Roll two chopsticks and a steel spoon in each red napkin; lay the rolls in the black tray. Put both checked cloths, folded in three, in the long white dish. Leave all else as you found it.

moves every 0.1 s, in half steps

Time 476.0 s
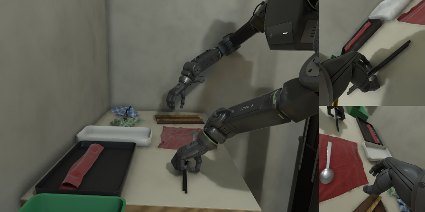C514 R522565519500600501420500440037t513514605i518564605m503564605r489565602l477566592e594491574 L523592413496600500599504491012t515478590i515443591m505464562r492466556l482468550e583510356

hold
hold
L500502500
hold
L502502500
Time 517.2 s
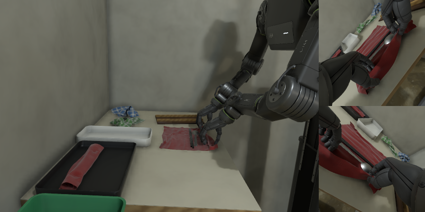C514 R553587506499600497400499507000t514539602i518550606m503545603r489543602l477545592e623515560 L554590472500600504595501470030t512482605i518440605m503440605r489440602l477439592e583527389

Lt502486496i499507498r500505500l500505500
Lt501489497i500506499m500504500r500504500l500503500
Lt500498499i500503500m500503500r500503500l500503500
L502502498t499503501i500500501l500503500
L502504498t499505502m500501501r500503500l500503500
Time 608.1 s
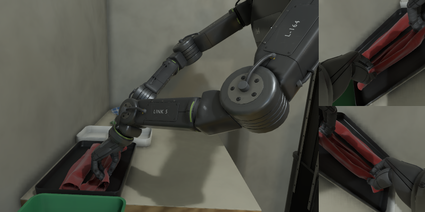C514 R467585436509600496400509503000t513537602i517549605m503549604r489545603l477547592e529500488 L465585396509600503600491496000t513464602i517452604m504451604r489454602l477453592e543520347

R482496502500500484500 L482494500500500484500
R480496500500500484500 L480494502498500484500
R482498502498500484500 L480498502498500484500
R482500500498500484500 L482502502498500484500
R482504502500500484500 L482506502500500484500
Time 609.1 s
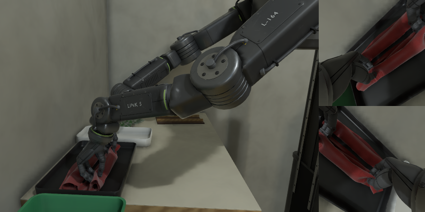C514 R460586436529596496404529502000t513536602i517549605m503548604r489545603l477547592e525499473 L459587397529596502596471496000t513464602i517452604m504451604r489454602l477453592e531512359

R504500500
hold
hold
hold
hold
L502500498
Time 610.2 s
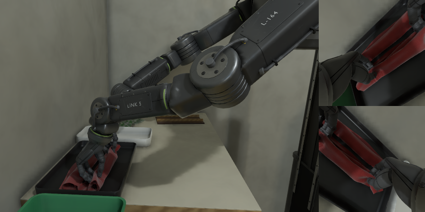C514 R460586436529596496404529502000t513536602i517548605m503548604r489545603l477547592e525499472 L458587396529596502596471496000t513464602i517452604m504451604r489454602l477453592e530512360

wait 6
L504498500
R504498500500502500500t500503499i500497499m500500501r500502500l500502500 Lt500498499i500503499m500501500r500499500l500498500
R504496500t500493501i500504500m500505501r500508500l500506500 L504496500500502500500t500507502i500496501m500495501r500492500l499492500
R506494501t499490502m500504501l500505500 L504494500t499510503i500495501l500495500
Rt499484502i500511501m500510501r500512500l500508500 L506492501t499516503i500489501m500490501r500489500l500491500
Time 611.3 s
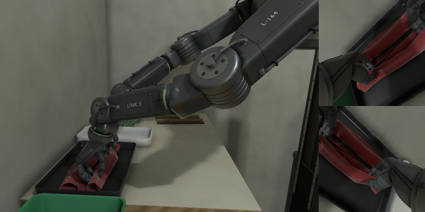C514 R460586436529596496404529503007t513532603i517551604m503551604r489551603l477551592e525499473 L459586396529596502596471495008t513469603i517449605m504448605r489449602l476448592e530512359

R506494501t500486502i500510501m500512501l499511500 Lt500514501i500490500m500491500r500491500l500492500
Rm500508501r500507500l500510500 Lt500509500i500493500r500493500l500492500
R504496502 Lm500497500l501494500
hold
hold
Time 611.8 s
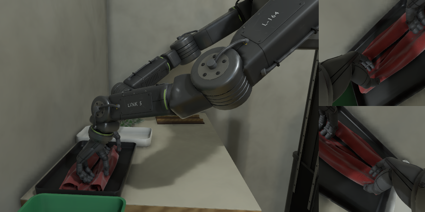C514 R461586436529596496404529503030t513518605i518560605m503561606r489561603l477563592e525498474 L459586396529596502596471495030t513482604i517440605m504439605r489439602l477438592e531512359

hold
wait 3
R504496500 L504496500
hold
hold
hold
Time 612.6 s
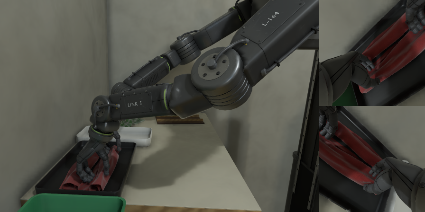C514 R460586436529596496404529503030t513518605i517561605m503561606r489561603l477563592e525498474 L459586397529596502596471495030t513482604i517440605m504439605r489439602l477437592e531512358

hold
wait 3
R502488500500500502500t500497500i500504500m500503500r500504499l500504500 L500488500t500503500i500496500m500497500r500496500l500496500
R498478500 L496478500502500502500
R498460500499500506500i500503500r500503500 L496460501501498506500m500497500
R500444500499500510500e488468547 L498446500501498510500
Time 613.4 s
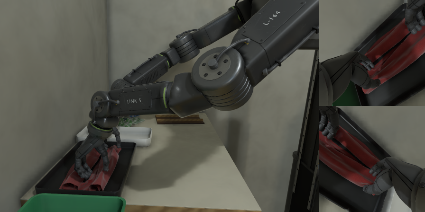C514 R460581436527596496404527503036t513515605i518564605m503564606r489564602l477566592e524497476 L458582397527596502596473495036t512485604i517436605m503436605r489436602l477434592e531512357

R516434502500500518500 L512436499502498516500e515504445
R532430500501502524500 L530432500501500522500
R550436500501502526500 L549434498501500526500
R563442498501502526500 L561440497501500526500
R572452503499500522500 L569452492501500522500
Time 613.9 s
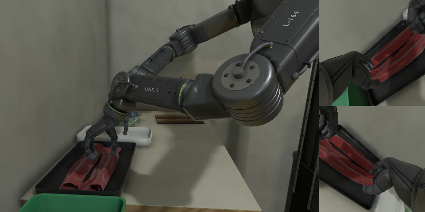C514 R467568436510599496401510504036t513515605i518564605m503564606r489564602l477567592e525490493 L465568396511599503599490496037t512485604i517436605m503436605r489435602l477434592e538515343

R576460505500500516500 L574462491502500516500
R579470514501500512500e523494555 L576470487501500512500
R578476518501500508500e524494551 L579474483501498510500
R580482522499500506500e526496550 L581480482
R580486524500500504500 L581484480501500506500
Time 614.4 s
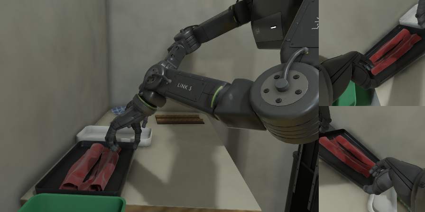C514 R483562439501600496400501504037t513515605i518564605m503564606r489564602l477567592e530489506 L481562393502600504600499497037t512485604i517436605m503436605r489435602l477434592e549518331

R575490525500500504500 L575490481
R568492524 L569492482
R554496521 L554496485
R540498517 L542498487
hold
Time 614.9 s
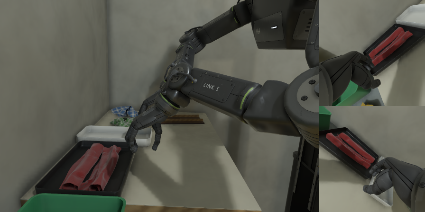C514 R494561444499600496400500504037t513515605i518564605m503564606r489564602l477567592e536490514 L492561390500600504600500496037t512485604i517436605m503436605r489435602l477434592e558517324

R512500503 L513500496
hold
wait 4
R502500500
hold
hold
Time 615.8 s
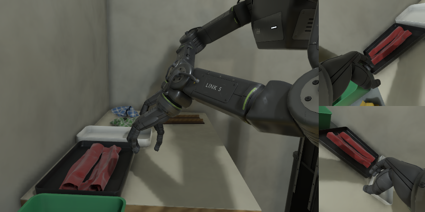C514 R496561444500600496400500504037t513515605i518564605m503564606r489564602l477567592e537490514 L493561389500600504600500496037t512485604i517436605m503436605r489435602l477434592e559517323

B500498496
B500493484
L502498502 B501485468
B501478453
B500473441
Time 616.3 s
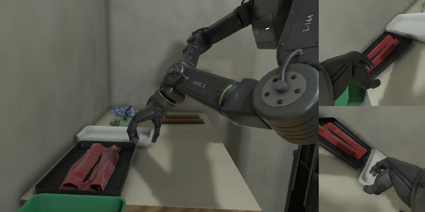C514 R499561463499600496401500515037t513515605i518564605m503564606r489564602l477567592e546490526 L491561409501600504599500485037t512485604i517436605m503436605r489435602l477434592e551517333

B500470434
B500469433
B500470436
B500474443
R500498496 B500479455
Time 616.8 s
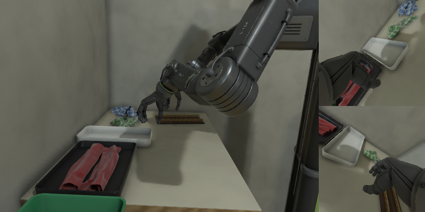C514 R516561503498600496407500538037t513515605i518564605m503564606r489564602l477567592e576490553 L495561452502600503593500462037t512485604i517436605m503436605r489435602l477434592e535517364

B500486470
B500494487
hold
hold
R491502505t500496500i500504500m500504500r500504500l500503500 B500500499
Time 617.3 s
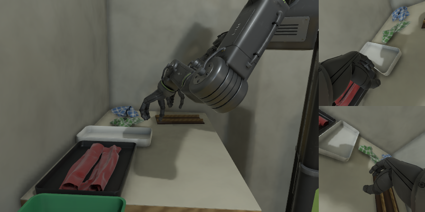C514 R519561507498600496409500541037t513515605i518564605m503564606r489565602l477567592e583490557 L496561457502600504591500459037t512485604i517436605m503436605r489435602l477434592e532517372

R481506522500498500500t500490500i500509500m500510500r500509500l500509499
R465510540500494500500t500489500i500511500m500511500r500511500l500510499
R449514552500492500500
R437516557502490500500e478486495
R428518560502490500500e475486493
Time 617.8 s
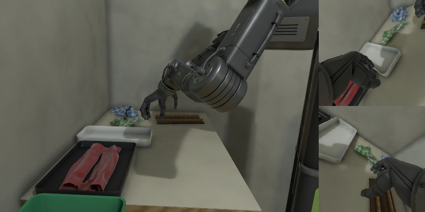C514 R509564517499600497407500537059t513504605i518575605m503575606r489576602l477577591e582489558 L496561459502600503591500459037t512485604i517436605m503436605r489435602l477434592e532517372

R426518563504490500500e469486488
R427518566504490500500e466492484
R429518568502490500500e464492481
R429520566502490500500e459496475
R427520566502490500500e454496468
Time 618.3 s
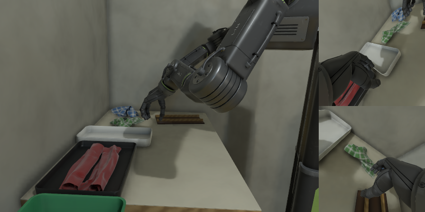C514 R493569531500600498404501529060t513503605i518576605m503575606r489576602l477577591e575486554 L496561458502600504591500459037t512485604i517436605m503436605r489435602l477434592e532517372

R427520566502492500500e449500459
R430518564504492500500e445502453
R432516558504492500500
R446512548504492502500
R459508535502494502500
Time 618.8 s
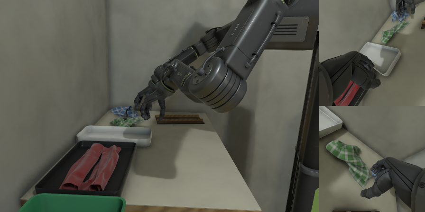C514 R479573544501600500403501523060t513503605i518576605m503575606r489576602l477577591e565487545 L496561458502600504591500459037t512485604i517436605m503436605r489435602l477434592e532517372

R477502521
hold
hold
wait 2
L502498500
hold
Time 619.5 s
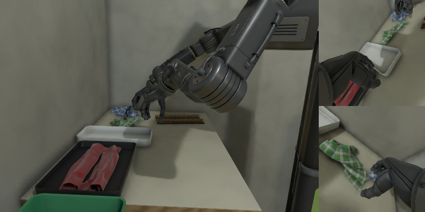C514 R477574546500600500403500522060t513503605i518576605m503575606r489576602l477577591e562488541 L496561458502600504591500459037t512485604i517436605m503436605r489435602l477434592e532517372

Re498500502 Le496506501
Re499502508 Le494512501
Re502506514 Le492518501
R504496499e504508517 Le492522501
Re506510519 L502496500e490526503
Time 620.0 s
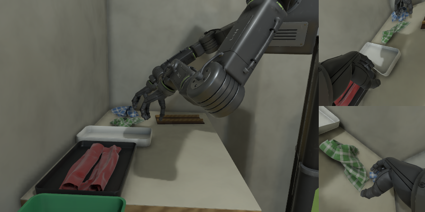C514 R477574546500600500403500523060t513503605i518576605m503575606r489576602l477577591e562488544 L496561458502600504591500459037t512485604i517436605m503436605r489435602l477434592e531520372

Re506512519 Le488530503
Re506514521 Le486534502
Re506516521 Le462516499
Re506518519 L502498500e428484493
Re506518517 Le410458493
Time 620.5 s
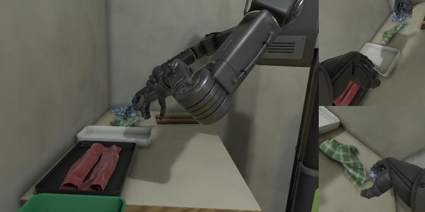C514 R477573546500600500403500523060t513503605i518576605m503575606r489576602l477577591e564491548 L497561459502600504591500459037t512485604i517436605m503436605r489435602l477434592e525524371

Re506518515 Le412448495
Re504518513 Le428452499
R502498498e504518513 L502498496e441462501
Re503516510 L502500496e455470503
Re501514506 Le465478504
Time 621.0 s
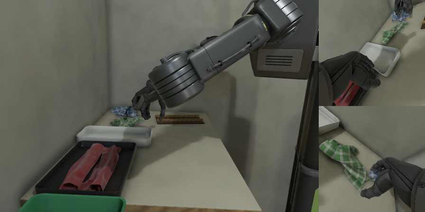C514 R477573546500600500403500523060t513503605i518576605m503575606r489576602l477577591e566494552 L496561458502600504591500459037t512485604i517436605m503436605r489435602l477434592e510515371

Re501512504 Le475484505
hold
R504500499e500508500 Le490494503
R504500499
hold
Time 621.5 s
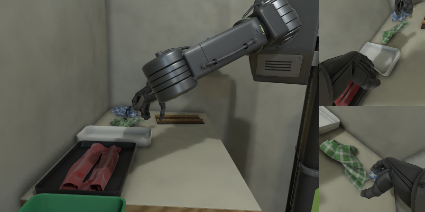C514 R477573546500600500403500523060t513503605i518576605m503575606r489576602l477577591e566496553 L497561458502600504591500459037t512485604i517436605m503436605r489435602l477434592e507513371

hold
hold
R500502500500498500500t500503500i500496500m500496500r500496500l500496501
R500506500502494500500t500509500i500491500m500490500r500491500l500490501
R498512502502488500500t500511500i500489500m500488500r500489500l500487500
R496516501504484500500t500510500i500489500m500488500r500488500l500490500
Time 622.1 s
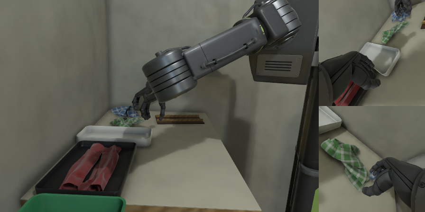C514 R476575546500600501402500518041t513512605i518566606m503565606r489567602l477565592e566497552 L496561458502600504591500459037t512485604i517436605m503436605r489435602l477434592e507513371

R494522503504482499500t500509500i500495500m500494500r500495500l500497500
R494526503504482499500t500503500i500495500m500496500r500495500l500498500
R496534503502484500500t500503500
R496540501502486500500t500504499i500496499m500497499
R498544500t500502500i500499500m500499500
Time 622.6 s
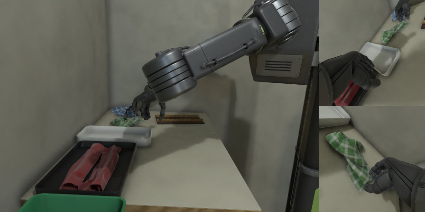C514 R474582547501600503400501506027t513519604i518559605m503559605r489560602l477562592e564501549 L496561458502600504591500459037t512485604i517436605m503436605r489435602l477434592e507513371

R502544500
R504538500m500501500
R504528499
R504516499
hold
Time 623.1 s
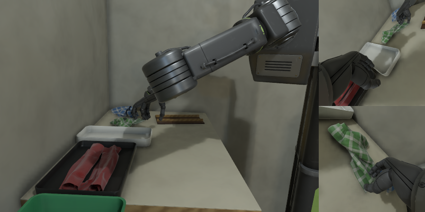C514 R474589547501600503400501506028t513519605i518560606m503560605r489560602l477562592e562507545 L496561458502600504591500459037t512485604i517436605m503436605r489435602l477434592e507513371

hold
R502500498
hold
hold
hold
hold
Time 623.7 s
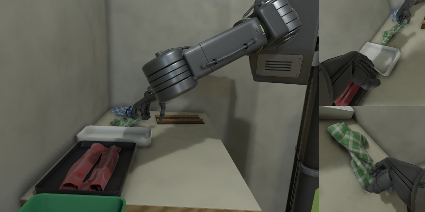C514 R474589547501600504400501506028t513519605i517559605m503559605r489560602l477562592e562508545 L496561458502600504591500459037t512485604i517436605m503436605r489435602l477434592e507513371

R504500499501500506500
R506502499501500510500
hold
hold
R504500499500500502500
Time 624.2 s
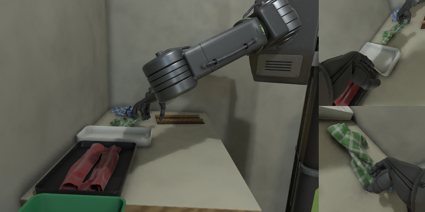C514 R474589547496600504400496506028t513519605i518559605m503559605r489560602l477562592e563508546 L497561458502600504591500459037t512485604i517436605m503436605r489435602l477434592e507513371

R502502498t500498500i500503500m500503500r500502500l500502500
R500502500t500496500i500504500m500504500r500503500
R498502500t500497499r500502500
R496500500t500493499i501506499m500506500r500504500l500504500
R496500500m500504500r500502500l500502500
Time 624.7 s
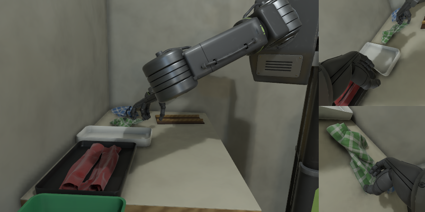C514 R474589547496600504400496505036t513515604i518564605m503564605r489564603l477566592e563508545 L497561458502600504591500459037t512485604i517436605m503436605r489435602l477434592e507513371

R496500500t500491500i501508499m500508500r500505500l500505500
R496500498i500505500
R496500498t500490500i499504501m500509500r500506500l500506500
R496502500i499501501m500505500r500504500l500503500
R496502500t501490500i500503501r500505500l500505500
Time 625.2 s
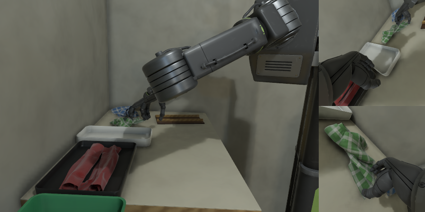C514 R472589547496600504400496505054t512506604i518571605m503574605r489570603l476572592e562509543 L497561458502600504591500459037t512485604i517436605m503436605r489435602l477434592e507513371

R496500500t501492500i500503500r500504500l500504500
R496502500t501491500i500505500m500502500r500505500l501504499
R496502500t501493500m500503501r500505500l501503499
R496502500t501494500i500505500m500504501r500505500l500504498
R496502500t501495500m500504500r500504500l499505498
